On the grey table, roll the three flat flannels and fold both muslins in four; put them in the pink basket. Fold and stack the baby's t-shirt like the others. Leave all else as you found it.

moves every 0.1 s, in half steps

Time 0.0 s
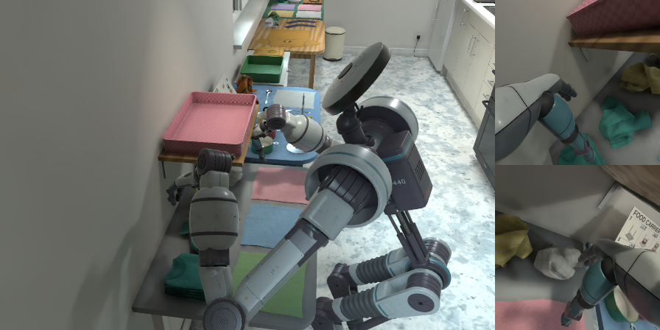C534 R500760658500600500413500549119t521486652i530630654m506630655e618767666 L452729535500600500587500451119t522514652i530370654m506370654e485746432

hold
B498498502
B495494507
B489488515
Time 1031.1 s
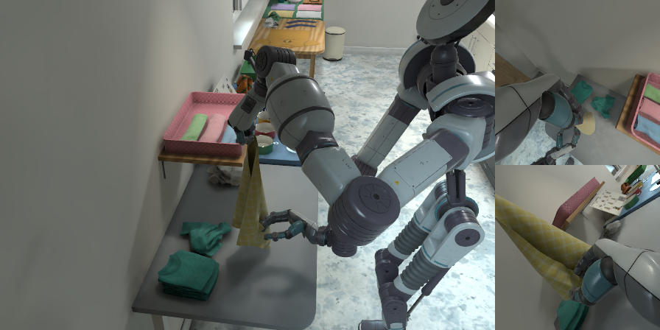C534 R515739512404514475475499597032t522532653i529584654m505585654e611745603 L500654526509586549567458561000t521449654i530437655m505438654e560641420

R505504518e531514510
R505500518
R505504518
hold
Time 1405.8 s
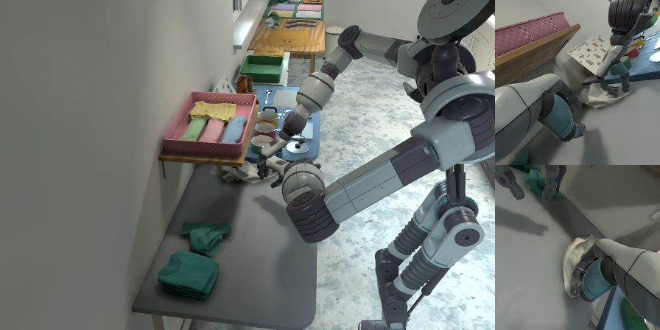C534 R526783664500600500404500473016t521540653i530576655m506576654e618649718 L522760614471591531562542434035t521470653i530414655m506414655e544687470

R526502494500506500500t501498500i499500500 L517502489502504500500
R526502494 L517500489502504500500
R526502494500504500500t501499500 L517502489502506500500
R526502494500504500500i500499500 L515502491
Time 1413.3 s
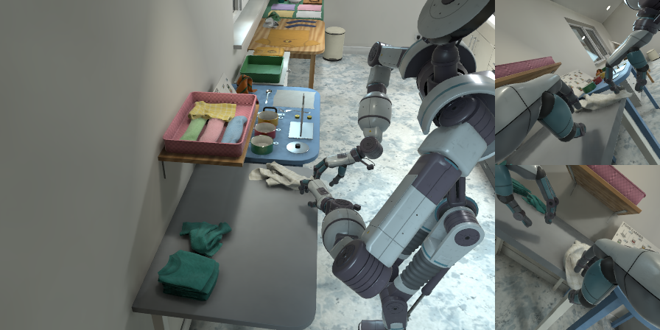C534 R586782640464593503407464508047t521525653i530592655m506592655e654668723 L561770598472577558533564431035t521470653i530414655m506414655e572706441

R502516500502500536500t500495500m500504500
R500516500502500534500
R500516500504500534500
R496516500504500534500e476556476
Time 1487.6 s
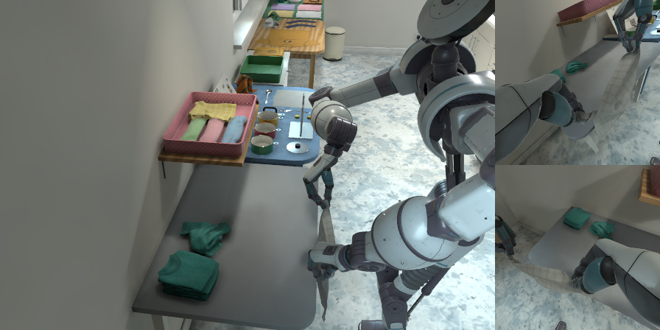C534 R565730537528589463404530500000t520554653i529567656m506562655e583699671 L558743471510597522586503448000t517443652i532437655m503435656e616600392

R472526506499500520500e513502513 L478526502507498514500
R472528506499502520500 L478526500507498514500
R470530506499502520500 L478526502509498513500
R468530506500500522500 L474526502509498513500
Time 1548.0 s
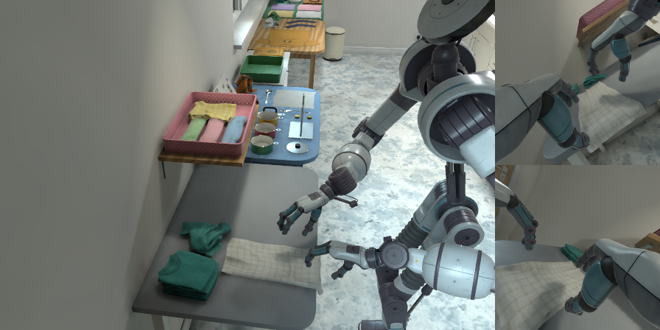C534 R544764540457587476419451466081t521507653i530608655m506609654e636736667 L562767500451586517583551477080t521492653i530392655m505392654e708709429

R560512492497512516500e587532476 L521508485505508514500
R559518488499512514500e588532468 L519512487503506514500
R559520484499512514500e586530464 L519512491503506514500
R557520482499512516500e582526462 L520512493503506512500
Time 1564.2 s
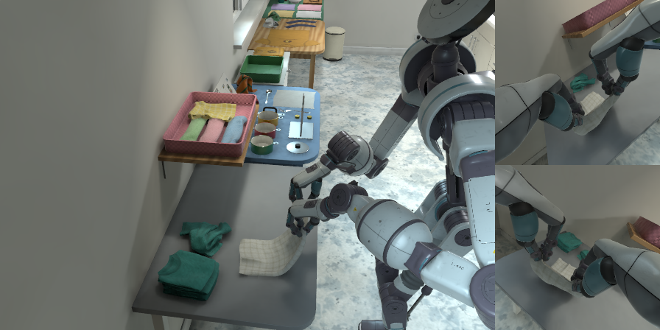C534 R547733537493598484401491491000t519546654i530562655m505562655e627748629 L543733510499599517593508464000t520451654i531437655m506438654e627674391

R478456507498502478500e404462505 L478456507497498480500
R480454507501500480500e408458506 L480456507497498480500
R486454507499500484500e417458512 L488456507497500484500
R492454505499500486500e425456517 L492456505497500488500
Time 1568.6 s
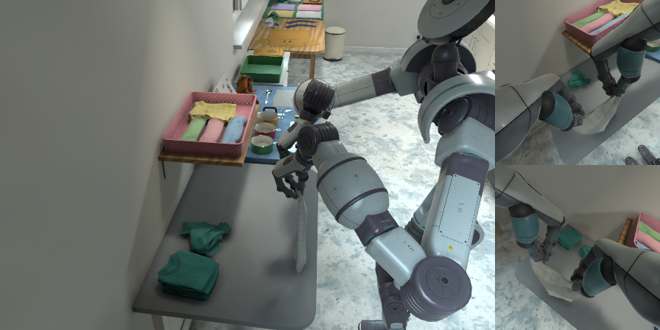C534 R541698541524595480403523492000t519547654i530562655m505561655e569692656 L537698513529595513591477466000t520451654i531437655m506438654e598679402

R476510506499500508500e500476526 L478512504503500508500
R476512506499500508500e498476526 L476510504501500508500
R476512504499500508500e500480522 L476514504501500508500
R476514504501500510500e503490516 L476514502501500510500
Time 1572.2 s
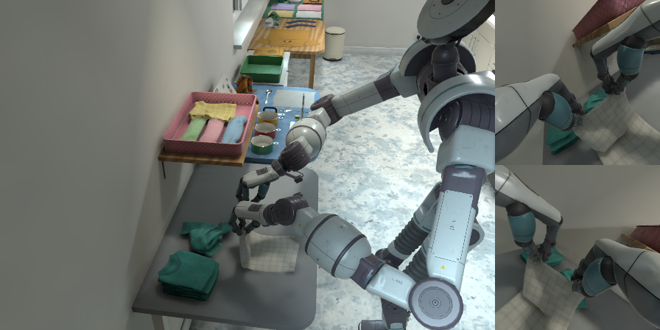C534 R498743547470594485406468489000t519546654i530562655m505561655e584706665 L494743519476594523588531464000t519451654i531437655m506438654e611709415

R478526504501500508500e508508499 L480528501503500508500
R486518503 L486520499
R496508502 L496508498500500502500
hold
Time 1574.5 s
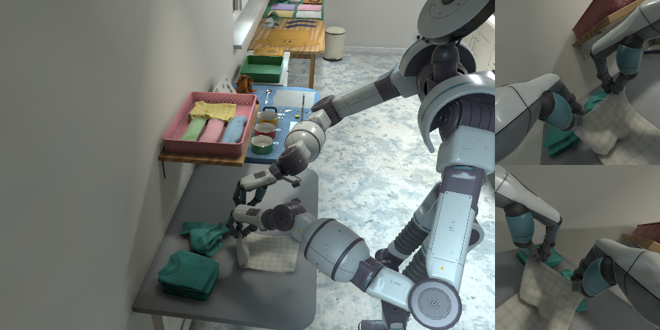C534 R495745547467593485407466489000t519546654i530562655m505561655e585707665 L492746520473593524587534464000t519451654i531437655m506438654e612711417

R522512500500500504500 L520512499500500504500
R530518502500500506500 L528518498500500506500
R528514500500500506500 L528514498500500506500
R528518500500500506500 L528516498500500506500
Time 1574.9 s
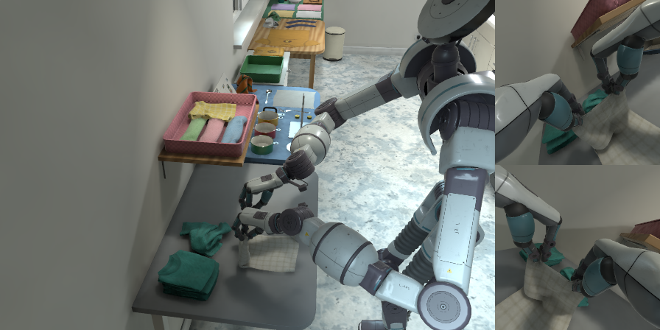C534 R501749547464592486408462489000t519546654i530562655m505561655e589710666 L497749520470592524585538464000t519451654i531437655m506438654e617713416

R528516500500500506500e519512507 L528516498
R528518502500500504500 L528518498500500504500
R528516502500500504500 L528516498500500506500
R528520502502500504500 L528518500500500506500
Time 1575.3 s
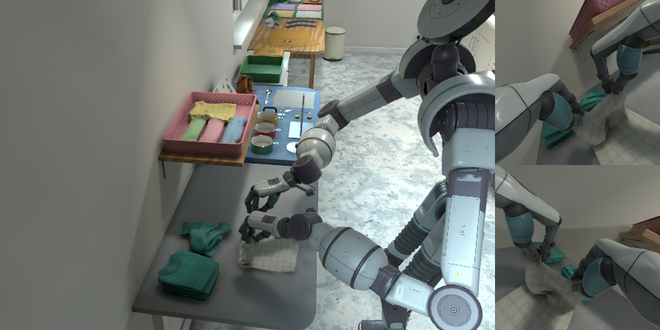C534 R506752547461591486409459489000t519546654i530562655m505561655e593713667 L503752520466591525584541464000t519451654i531437655m506438654e625715416

R528518502502500506500 L528518498500498506500
R528518500500500506500 L526518498
R528520500500500506500 L528522498500500504500
R528522500e518514503 L528520498498500506500
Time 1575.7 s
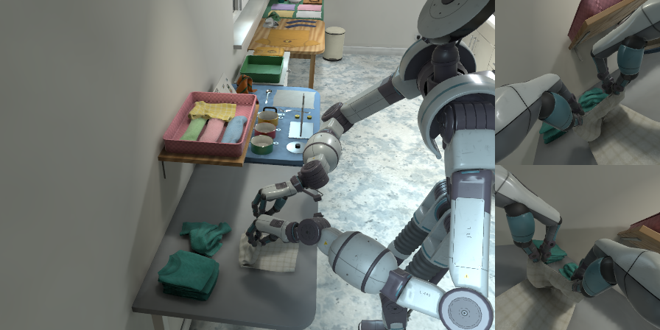C534 R512756547457589486411456489000t519546654i530562655m505561654e598717667 L508756519463590525583544465000t519451654i531437655m506438654e632718417

R526524500502500504500e516512503 L528522498498500506500
R526524502502502506500e520514503 L526522500500500506500
R528524502502502506500e524516502 L526524500500500506500
R528522500500500506500e522514502 L528524498
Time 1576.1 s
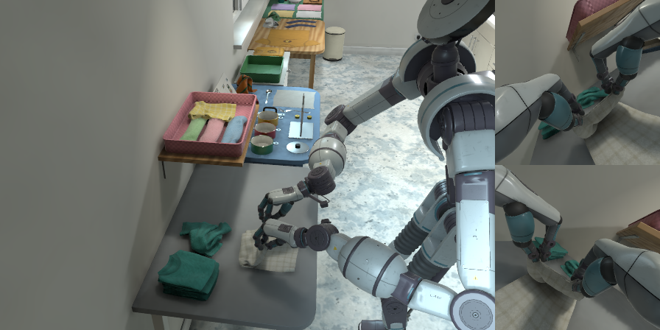C534 R517760547454588488413453489000t519546654i530562655m505561654e602720667 L514761520460588525581547465000t519451654i531437655m506438654e641721419

R528522500500500506500 L526522498498498506500
R526524500 L526520498
R526522500502500504500 L528524498500500504500
R524520500502500504500 L524520498500500506500
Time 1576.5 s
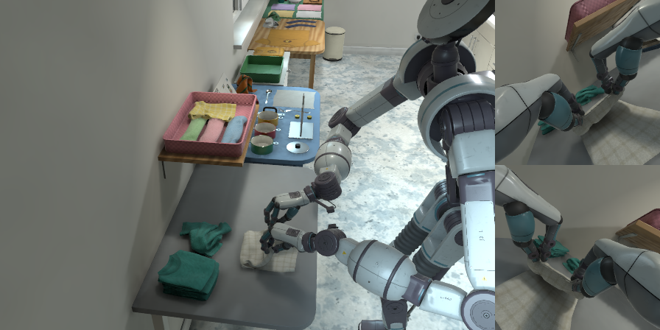C534 R522765547451586488414450488000t519546654i530562655m505561654e606723667 L519765519457587525580550465000t519451654i531437655m506438654e650724421

R524522500502500504500 L524522498
R524522500500500504500 L524520498498500504500
R524522500500500504500 L522520496498500504500
R522520500502500504500e516508499 L522520496500500504500
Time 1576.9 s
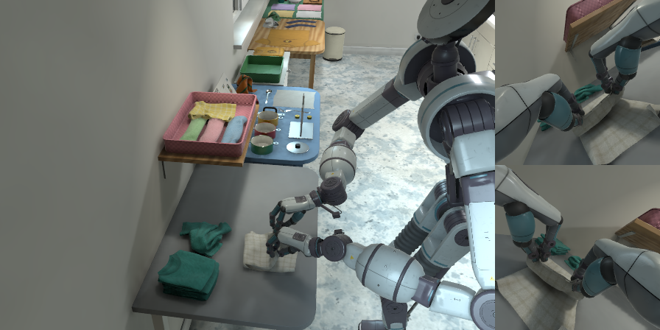C534 R527769547449585489416448488000t519546654i530562655m505561654e611726667 L524769519454585524578552465000t519451654i531437655m506438654e657726424

R522520500502500506500e512508499 L522518496500500504500
R522520500 L522520498500500504500
R522522500500500504500 L520522499500498504500
R512510501 L512510499
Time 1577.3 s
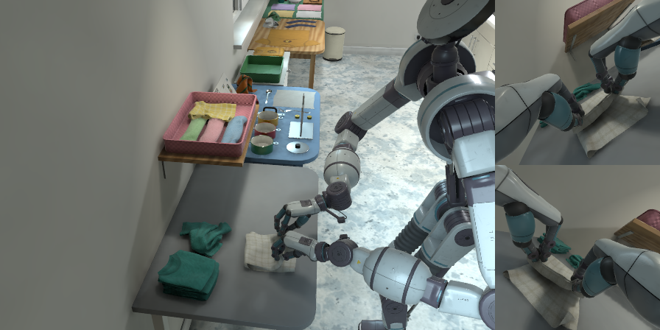C534 R531772546446584489417445488000t519546654i530562655m505561654e614728667 L528773519452584525577554466000t519451654i531437655m506438654e665728428

R506506502
hold
hold
hold
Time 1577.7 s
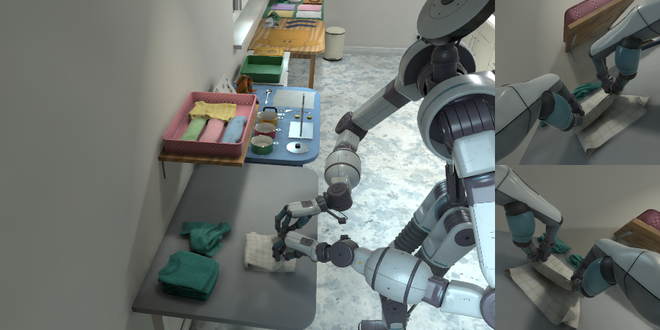C534 R531773546446583489417445488000t519546654i530562655m505561654e615728667 L528773519451584525577554466000t519451654i531437655m506438654e666728429

hold
hold
hold
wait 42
R506506504502502500500 L504504500498500500500
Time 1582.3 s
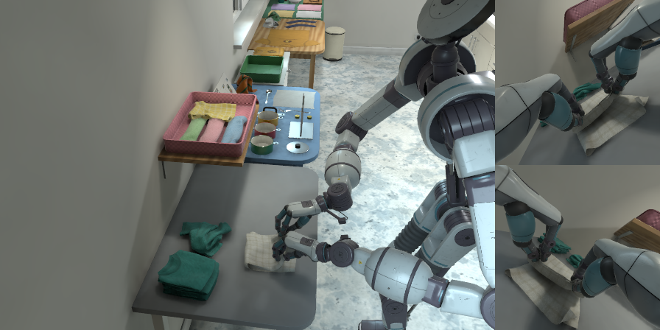C534 R531773546446583489417445488000t519546654i530562655m505561654e615728667 L528773519451584525577554466000t519452654i531437655m506438654e666728429

R510510503 L510508501
R514512505502502500500 L514510501498500502500
R515510507 L512510501498498502500
R514510505504502500500 L512512501
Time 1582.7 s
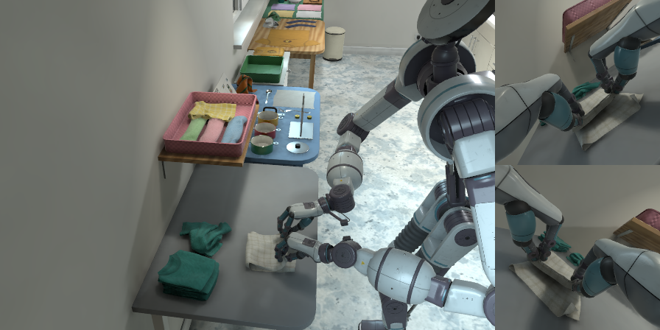C534 R534775547446584491417445489000t519546654i530562655m505561654e617729667 L531775519451584524576555466000t519452654i531437655m506438654e670729431

R512512505 L512512501498498500500
R510512503 L512510499
R512512503 L510510497498500500500
R512510503e502498502 L510510495
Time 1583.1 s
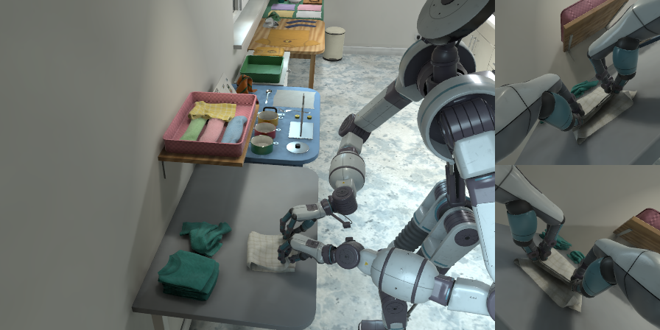C534 R536777547446584492417445488000t519546654i530562655m505561654e618731666 L533777520450584523577554466000t519452654i531437655m506438654e673730433

R510512501 L510512495
R508512501 L510512495
R510512501 L508512495
R506506504 L506506498
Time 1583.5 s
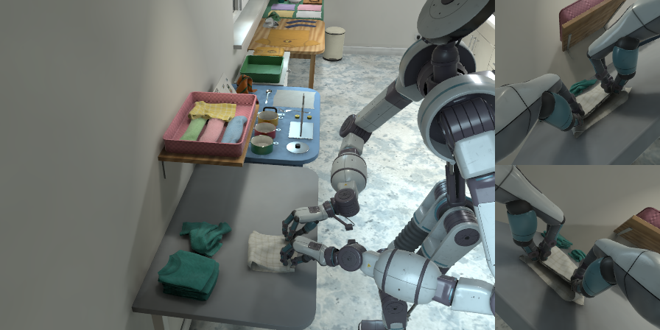C534 R538779547446584492417445488000t519546654i530562655m505561654e619731666 L535779519450584522577554466000t519452654i531437655m506438654e676730434

hold
hold
hold
R500500502
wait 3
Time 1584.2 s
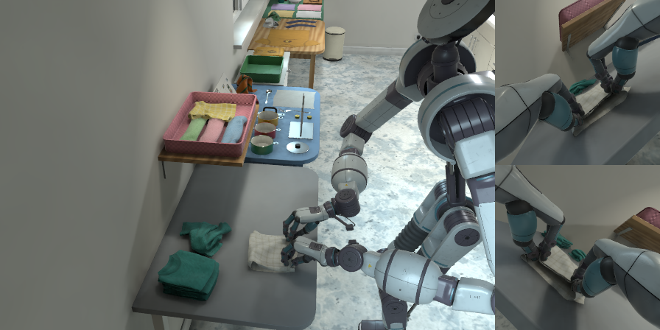C534 R539779547446584492417445488000t519546654i530562655m505561654e620731666 L536780519450584522577554466000t519452654i531437655m506438654e676730434

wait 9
Rt506532487i498480491m502491495 L496498496t505469487i497521491m501507496
R498498502t504516493i499495497m501502498 L496498498t504485493i498503498m500498498
R496496502t502497498i499512500m500513500 L496496498t502505498i498490499m500487500
R494496502t501488500i499518500m500519501 L496496498t502513499i499483500m500486500
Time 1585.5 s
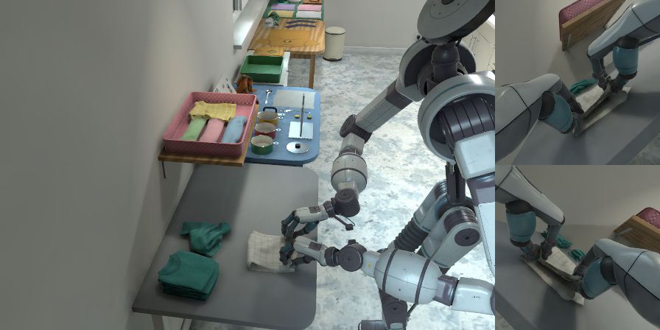C534 R538779547446584493417445488001t521547652i530569655m506569654e619731666 L535779519450584522577554466001t520453652i530432655m506430653e676730434

Rt501484501i499518500m500517501 L494496500t502516501i499482499m500484502
R496496500t500490501i500510500m500509500 L494496502t500511501i500488499m500491501
Rt500497500i500502500m500502500 L496496502t500503501i500497500
R496496498 L496496500
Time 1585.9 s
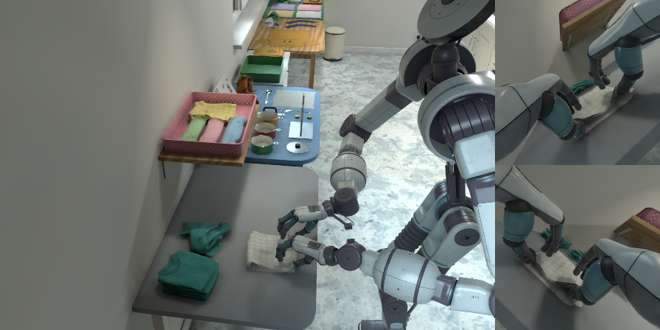C534 R538778547446584493417445488027t521534653i530582655m506582655e619731666 L534778519450584522577554466027t521466653i530418655m506418654e675730434

R496498498 L496496500
R496496500t500499500i500501500m500501500 L496496500t500501500i500499500m500499500
R500496506i500502500m500502500 L500496494t500502500
R507494512 L503496488m500499500
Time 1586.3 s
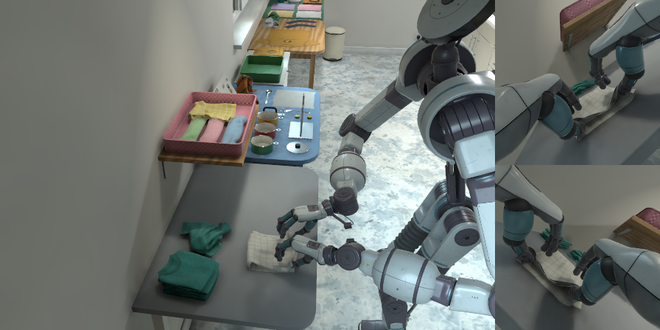C534 R537778548446584493417445488029t521534653i530583655m506583655e619730667 L534778519450584522577554466029t521467654i530417655m506417654e674730433

R511496517t500499500 L507496481
R513496519 L508496477
R517498521e509490521 L510496475
R520496523 L512494475
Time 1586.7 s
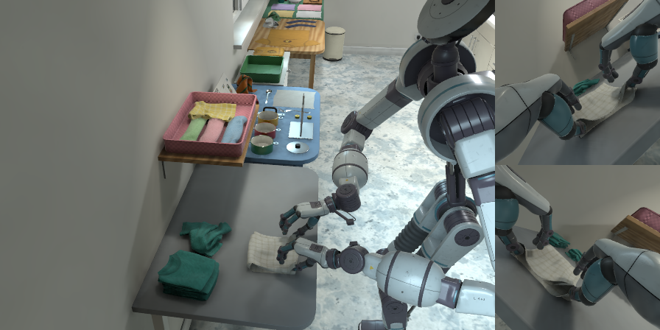C534 R541777552446584493417445488030t521533653i530583655m506583655e621729670 L536777514450584522577554466029t521467654i530417655m506417654e676727430

R522492523 L514492473
R521488521 L514488473
R519482519 L514482477
R517474515 L513474481
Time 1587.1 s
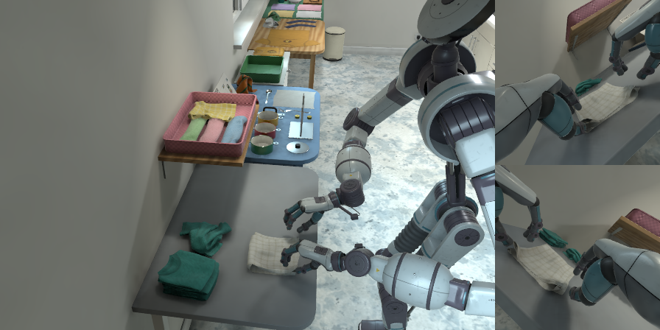C534 R545774556446584492417445488030t521533653i530583655m506583655e624727675 L539774509450584522577554466030t521467654i530417655m506417654e679722426

R511466511e499488518 L509466487
R506464506e493488513 L503464492e498478476
R502474502 L500474496e495486484
Le498494494
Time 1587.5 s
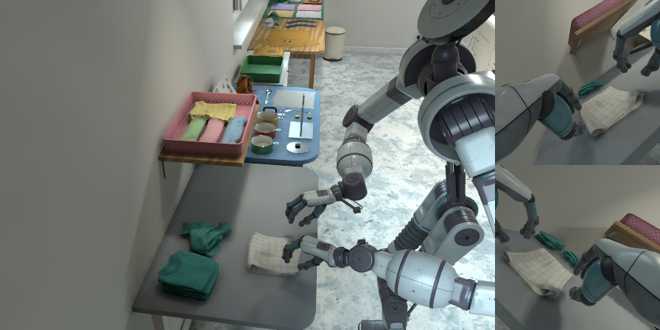C534 R546768557446584492417445488030t521533653i530583655m506583655e624725678 L540768507451584522577554466030t521467654i530417655m506417654e679718422

hold
hold
R486492499500500496500t500498500i500502500m500501500 L486492505500500496500i500499500m500499500
R472484496497498492500t500495500i500505500m500505500 L475484510499500492500t500504500i500495500m500495500
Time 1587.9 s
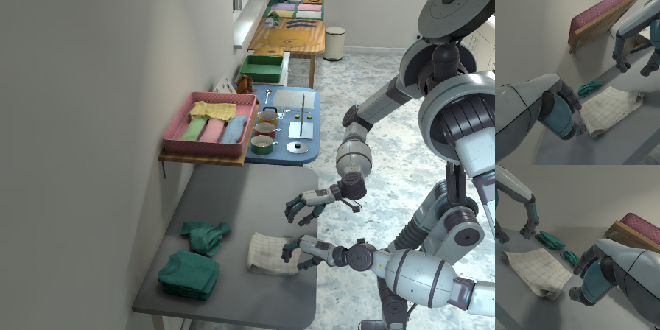C534 R545767557447585492416447488032t521532653i530584655m506584655e623725678 L538767508452585522578553466031t521467654i530417655m506416654e678718421

R464480494497498488500t500492500i500508500m500508500 L465480512499500488500t500508500i500492500m500492500
R464484496497498488500t500492500i500508500m500508500 L465484512499502488500t500509500i500491500m500491500
R466482496497500488500e466484498 L467482514499502488500
R466482496497500488500e464482498 L469480514501502488500
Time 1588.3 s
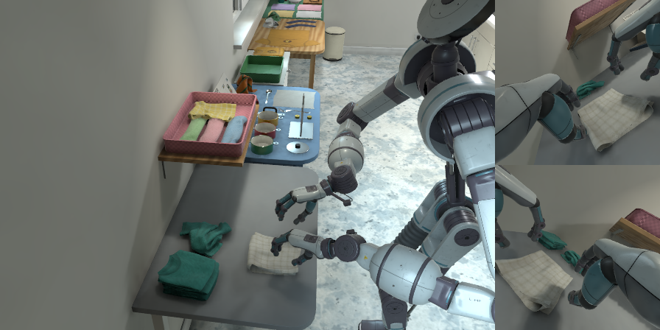C534 R538764556454588490412453489049t521524653i530593655m506593655e617722677 L532764511459589522581546465049t521476654i530407655m506407654e664716415

R464482494497498488500e464482498 L467482514501500488500
R464486496497498488500e468484498 L465486512499500488500
R460490497497500486500e466484494 L461492515497500486500e421488485
R458494497499502486500e463484491 L459494515497500486500
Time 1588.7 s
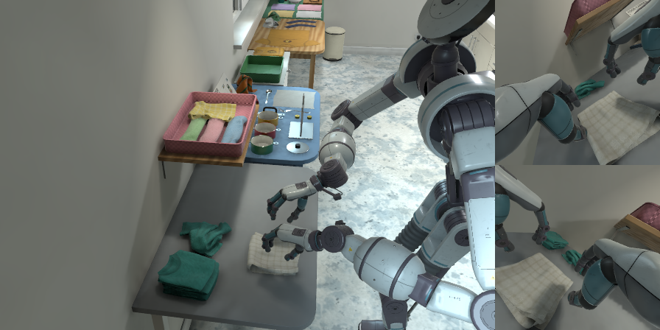C534 R530761555462592488408461489050t521523653i530593655m506593655e610719676 L525761514467592521585538464050t521477654i530407655m506406654e649714412

R454498495499500486500e459484487 L457500517497500486500
R456506495501500484500e461486487 L457504517497500486500
R454504495501500484500e461486485 L457504517495500486500
R452502497501502486500e461482483 L457502517495500486500
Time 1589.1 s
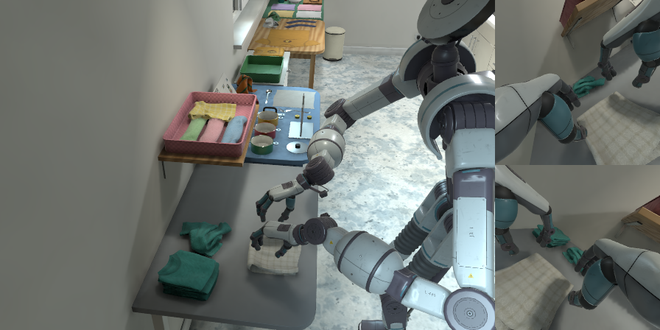C534 R521762554472595489405471489050t521523653i530593655m506593655e602715673 L516762517477596518589529463050t521477654i530407655m506406654e634715413

R454504495499502486500 L457506517495500484500
R458502495499500486500 L459502517497500486500
R474502498499500490500 L473500512
L490500505
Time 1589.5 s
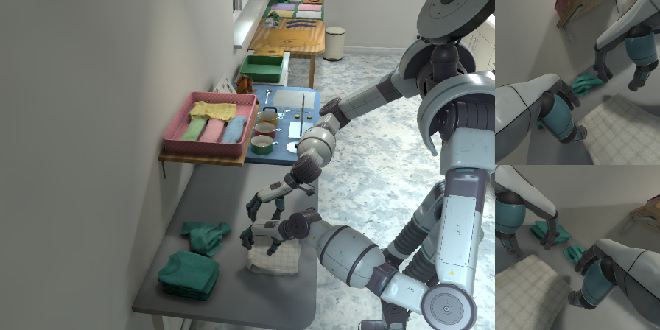C534 R514763554480597489403479490050t521523653i530593655m506593655e596713670 L510763520484597516591521463050t521477654i530407655m506406654e622716417

R500498500 L502500500500500500500
hold
R498500498500500500500 L500500500
R490510497501500492500 L488508501497500492500
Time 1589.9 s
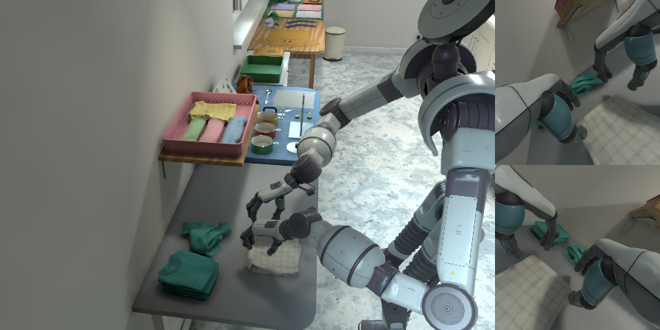C534 R514763553480597489403479490050t521523653i530593655m506593655e596713670 L510763520484597516591521463050t521477654i530407655m506406654e622716417

R481516493501498486500 L480516499495500486500
R477518492501498482500 L472516500493500482500
R477518492501498480500 L474518500493500480500
R477516492503500480500 L474516500493502480500
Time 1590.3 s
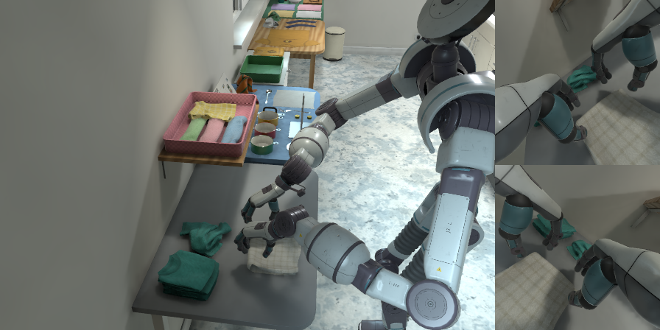C534 R510767552493599490401492488050t521523653i530593655m506593655e591711667 L505767520497599511592507462050t521477654i530407655m506406654e613716420

R477518492503500482500e466484478 L476516500493502482500
R479520491501498482500 L476518500495502482500
R481520493501498482500 L480520499495500484500
R488522495 L486522499495500490500
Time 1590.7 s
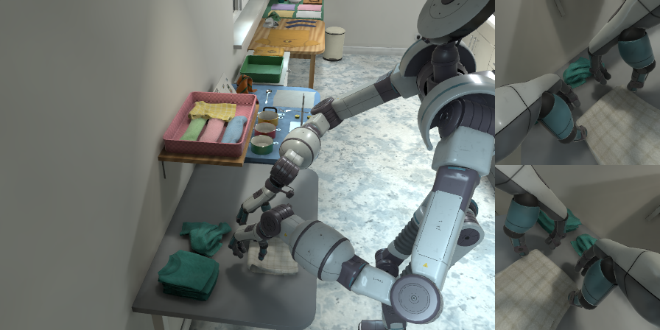C534 R507771550506599492401505488050t521523653i530593655m506593655e585708662 L502771519509599507592495461050t521477654i530407655m506406654e604716424

R494524494500500496500 L492526501498500496500
R500528500 L498528500
R500526502 L500528500
R498518502 L500516500
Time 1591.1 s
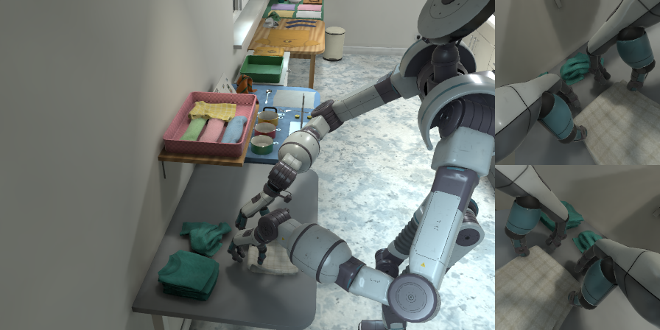C534 R506776550507599491401506488050t521523653i530593655m506593655e585710660 L501777519510599506592494461050t521477654i530407655m506406654e604718427

hold
L500500500
hold
R502500500
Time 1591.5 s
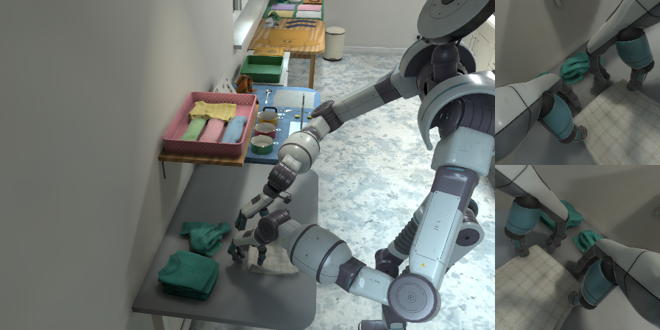C534 R506777550507599491401506488050t521523653i530593655m506593655e585711660 L501777519509599506592494461050t521477654i530407655m506406654e604718427

hold
R502500500
hold
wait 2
R500512498 L500512500
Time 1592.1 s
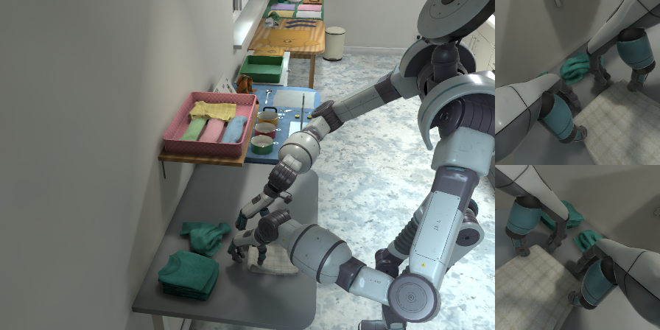C534 R506777550507599491401506488050t521523653i530593655m506593655e585711660 L501777519509599506592494461050t521477654i530407655m506406654e604718427

R500522498 L500522500
R502528500e502506496 L500528500
R498520502t500502500i500497500m500498500 L498520500t500498500i500502500m500502500
R496510500500500500500t500504500 L498512500m500503500
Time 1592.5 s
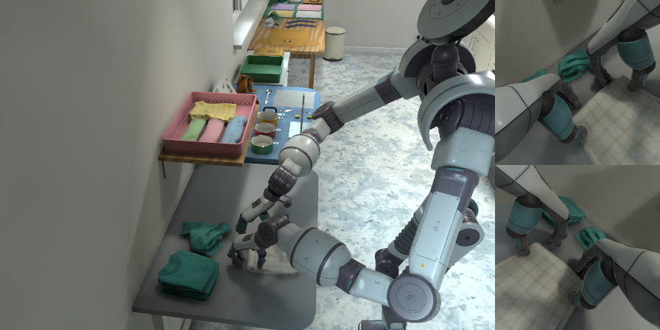C534 R506782550507599491401506488047t521524653i530592655m506592655e586712659 L501781519509599506592494461048t521476654i530408655m506407654e605719428

R496504498t500502500i500498500 L496504502500500498500t500496500i500502500m500501500
R494500498500500498500i500498500 L494502502i500503500m500503500
R492500499t501507499i500494499m500497499 L494502502t500494499i500504499m500502500
Rt500501500i500498500m500498500 L494502500t501485497i500510498m500505499
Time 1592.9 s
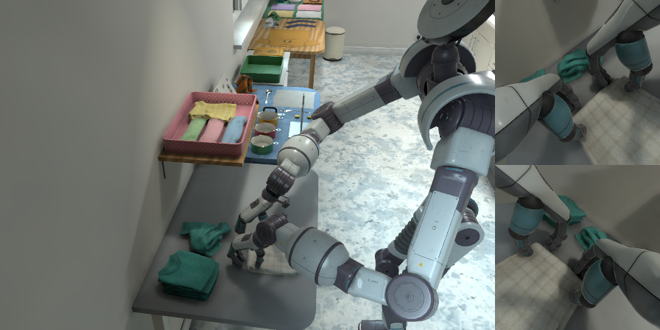C534 R505782550508599491401507488039t522529653i530587654m506590654e585712658 L500782520510599506592493461039t521471653i530412654m506411654e604720429

R494500498t500502500i500496500m500495500 L494502500498500498500t501482496i500512498m500505499
R494500500500500498500t500502500m500496500 L494500502t502478494i500515497m500508498
R494500500t500503500m500496500 Lt502480493i500514496m500509498
R496500500t500504499i500496499 L498500502t501491498i500507499
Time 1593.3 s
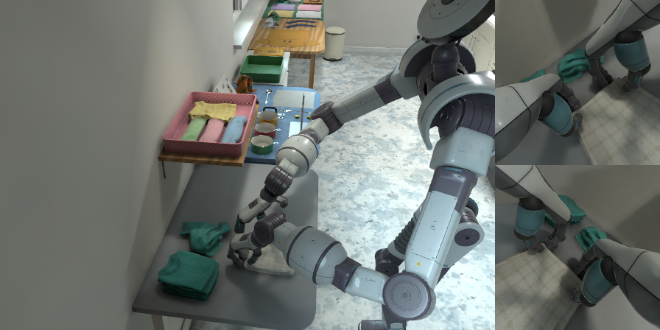C534 R504782550509599491401508488033t522531653i530584655m506585654e584711658 L499782520511599505592492461002t523447647i530428651m506421652e602720430

Rt501512498i500491498m500496499 Lt499503502i500499501m500502501
Rt500500501i500501500m500499500 Lt499509504i500496502m500499502
Rt500500501i500500501m500498499 Lt499509504
Rt500505499i500496499m500496499 Lt499507503i500497502
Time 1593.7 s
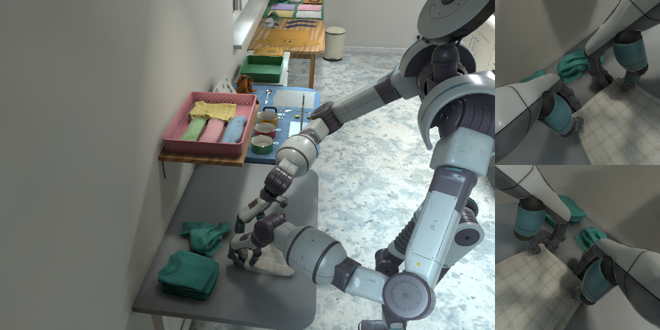C534 R504782550509599491401508488027t522535653i530581654m506582654e584711657 L499782520511599505592492461012t522455651i530424653m506421653e602720430

Lt499505502
Rt500505499i500496499m500497500 Lm500501501
Rt500499501i500500501
Rt499497501i500501501m500500501
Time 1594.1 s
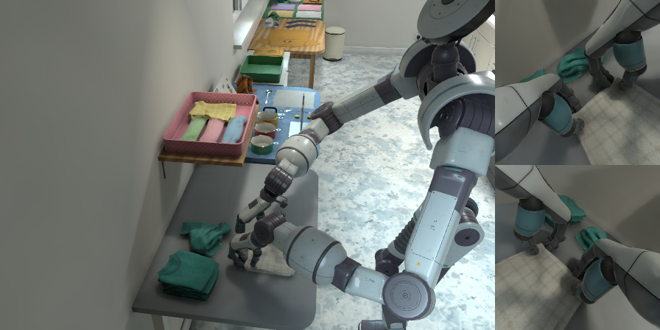C534 R504782550509599491401508488018t522539652i530577654m506579654e584711657 L499782520511599505592492461016t521459653i530423654m506421654e602720430

Rm500500501
Rm500499500
R502500500t500499500i500501500m499500500 L500502500t500502500i500499500
R504502500t500499501i500501501m500499500 Lm500501500
R506502502t500503500i500499500 L500502500
R506502502t501512497i500493498m501496499 Lt500499500i500501500m500502500
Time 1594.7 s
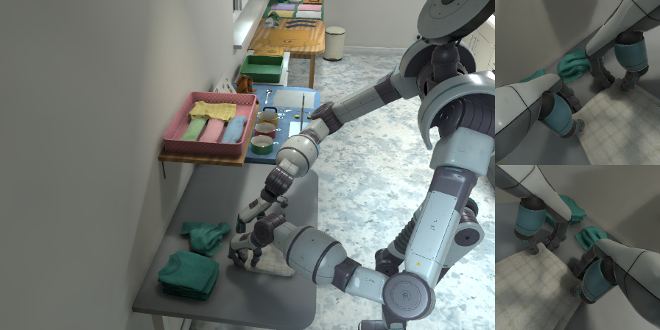C534 R505782550509599491401508488019t522538653i530578654m506578654e585712658 L499782520511599505592492461018t521461653i530423654m506422654e602720430

Rt502523492i500485495m500492497 L500504500t500501500i500499500m499500500
Rt503526490i500483494m500491496 Lt501489497i500506498m500503498
Rt502518493m500493498 Lt502478493i499514496m500507498
Lt503472490i499518494m501509497
